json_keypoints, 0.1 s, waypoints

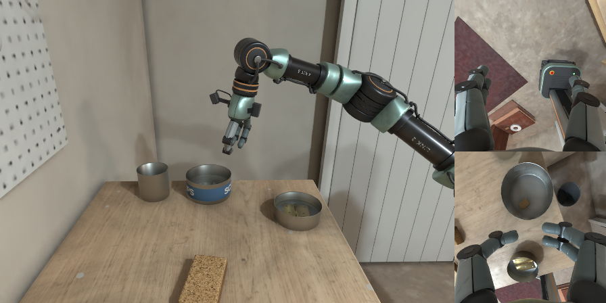R 366 -727 138, 10 -15 -98, -91 -41 -3, 34, tips 0 -26 130, 12 25 131, -12 25 131. L 410 361 -4, 0 0 -100, 0 -100 0, 126, tips 0 75 145, 12 -74 147, -12 -74 147. Camera 900 -222 446, -66 -64 -39, -70 72 0
{"right": {"points": [354.1, -708.0, 255.6, 390.7, -715.4, 138.4, 341.1, -737.7, 136.9], "thumb": [0.0, -26.5, 129.8], "index": [11.5, 24.6, 130.6], "middle": [-11.5, 25.5, 131.0]}, "left": {"points": [410.4, 361.3, 116.4, 410.2, 288.3, -3.7, 410.2, 434.4, -3.6], "thumb": [0.0, 75.1, 145.4], "index": [11.5, -74.1, 146.5], "middle": [-11.5, -74.1, 146.5]}}

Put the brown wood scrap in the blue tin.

{"right": {"points": [354.3, -707.5, 254.5, 390.3, -713.3, 136.9, 340.2, -735.8, 135.5], "thumb": [0.0, -26.1, 129.9], "index": [11.5, 24.6, 130.7], "middle": [-11.5, 25.7, 131.0]}, "left": {"points": [410.9, 361.7, 115.8, 410.8, 288.7, -4.2, 410.8, 434.8, -4.1]}}
